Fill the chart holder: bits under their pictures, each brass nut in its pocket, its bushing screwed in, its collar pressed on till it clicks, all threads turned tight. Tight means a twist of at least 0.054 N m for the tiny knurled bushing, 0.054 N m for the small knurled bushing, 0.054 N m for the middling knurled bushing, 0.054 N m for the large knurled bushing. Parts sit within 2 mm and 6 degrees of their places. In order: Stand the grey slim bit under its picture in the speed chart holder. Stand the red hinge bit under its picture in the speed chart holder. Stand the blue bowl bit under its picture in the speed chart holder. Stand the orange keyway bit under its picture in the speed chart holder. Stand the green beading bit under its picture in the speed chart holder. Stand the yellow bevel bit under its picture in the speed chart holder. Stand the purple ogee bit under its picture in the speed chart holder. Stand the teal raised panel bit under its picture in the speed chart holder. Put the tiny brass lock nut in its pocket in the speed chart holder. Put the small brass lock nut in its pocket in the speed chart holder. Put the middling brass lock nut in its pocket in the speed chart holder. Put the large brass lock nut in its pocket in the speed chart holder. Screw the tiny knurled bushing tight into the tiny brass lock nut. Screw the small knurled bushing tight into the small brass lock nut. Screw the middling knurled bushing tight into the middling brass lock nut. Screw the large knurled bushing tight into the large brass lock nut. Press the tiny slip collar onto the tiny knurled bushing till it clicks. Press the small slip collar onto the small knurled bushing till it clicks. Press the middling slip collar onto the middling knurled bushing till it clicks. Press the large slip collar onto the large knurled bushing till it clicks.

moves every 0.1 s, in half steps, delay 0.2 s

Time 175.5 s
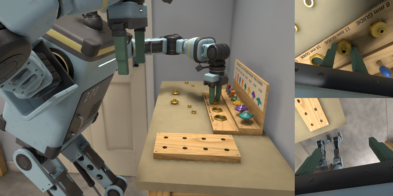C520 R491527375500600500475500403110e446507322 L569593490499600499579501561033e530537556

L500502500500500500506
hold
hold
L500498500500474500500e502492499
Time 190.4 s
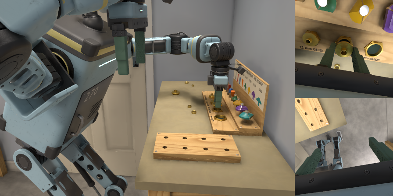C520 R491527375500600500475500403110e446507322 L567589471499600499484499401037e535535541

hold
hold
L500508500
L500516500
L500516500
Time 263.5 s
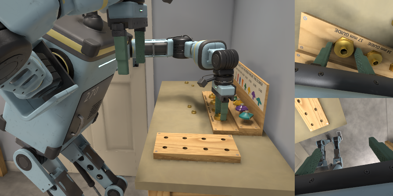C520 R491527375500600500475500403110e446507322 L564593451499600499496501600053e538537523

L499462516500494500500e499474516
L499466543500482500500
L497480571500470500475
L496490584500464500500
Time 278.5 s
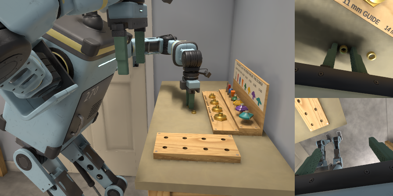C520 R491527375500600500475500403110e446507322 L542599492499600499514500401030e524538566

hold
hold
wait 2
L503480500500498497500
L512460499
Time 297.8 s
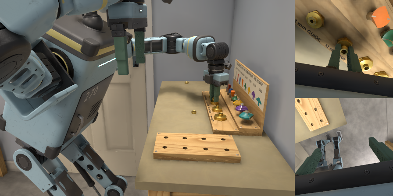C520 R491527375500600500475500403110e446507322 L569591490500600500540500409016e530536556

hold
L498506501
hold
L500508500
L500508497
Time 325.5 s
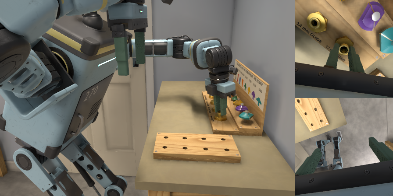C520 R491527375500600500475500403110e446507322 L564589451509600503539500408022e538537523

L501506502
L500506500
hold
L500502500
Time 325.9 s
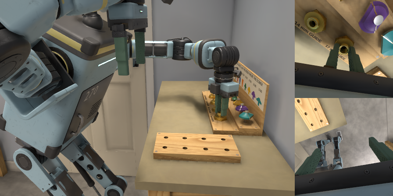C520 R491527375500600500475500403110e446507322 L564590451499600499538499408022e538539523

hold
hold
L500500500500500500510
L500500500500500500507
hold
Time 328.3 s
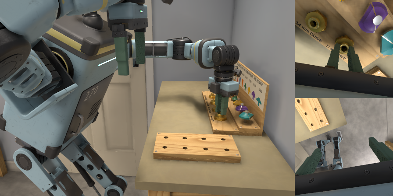C520 R491527375500600500475500403110e446507322 L565589451500600499539499408019e538539523

L500524500
L500528500
L500532500
L500536500
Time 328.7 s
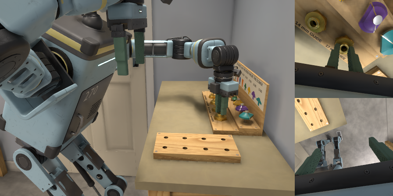C520 R491527375500600500475500403110e446507322 L564590451500600499539499408019e538538523

L500540500
L501544502
L501548502
L503504500
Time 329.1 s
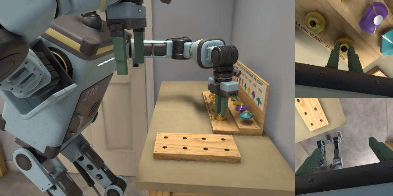C520 R491527375501600500475500403110e446507322 L564590451501600499539498408019e538539523

hold
hold
hold
hold
hold
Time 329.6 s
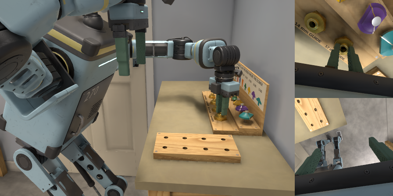C520 R492527375500600500475500403110e446507322 L565590451499600499539500408019e538539523

L496484501
L491460501
L480432502498502501500
L466420504500502503540
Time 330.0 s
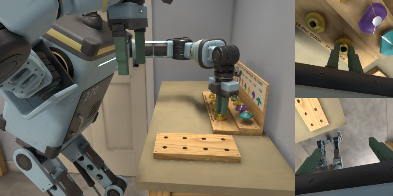C520 R491527375500600500475500403110e446507322 L565589451499600499539500408019e538538523

L456414504501502502540e499454508
L450418506500504500540e497452512
L440426509500504500540e494454516
L428436510500504500540e492448520
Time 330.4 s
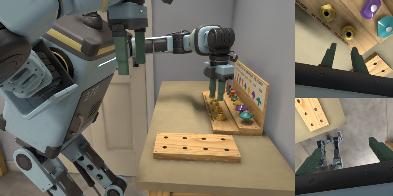C520 R491527375500600500475500403110e446507322 L559575452499600499538499407035e538531525

L418456509501506502539e492454520
L418470509501506502500
L434482508500504500500
L455496505
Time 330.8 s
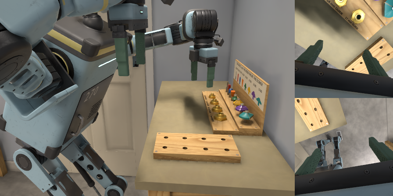C520 R491527375500600500475500403110e446507322 L543559454499600500534500406100e536520529

L480500502
L493500500
hold
L500500500500502500500
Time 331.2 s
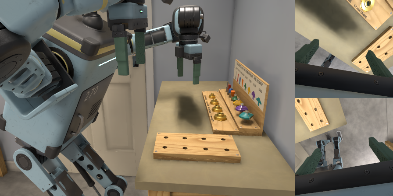C520 R491527375500600500475500403110e446507322 L533557456500600500532500405110e535518531

hold
hold
hold
hold
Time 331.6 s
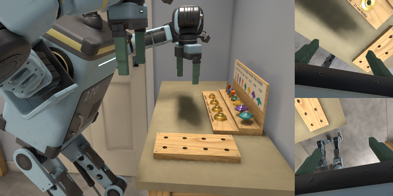C520 R491527375500600500475500403110e446507322 L532557456500600500531500405110e535519531

hold
hold
hold
hold
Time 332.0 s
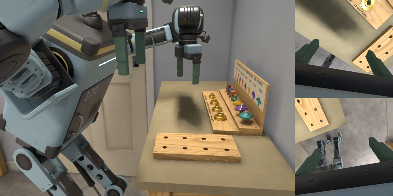C520 R491527375500600500475500403110e446507322 L532557456500600500531500405110e536519531

hold
hold
hold
hold
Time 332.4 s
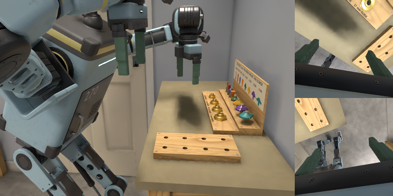C520 R491527375500600500475500403110e446507322 L532557456500600500531500405110e536519531

done
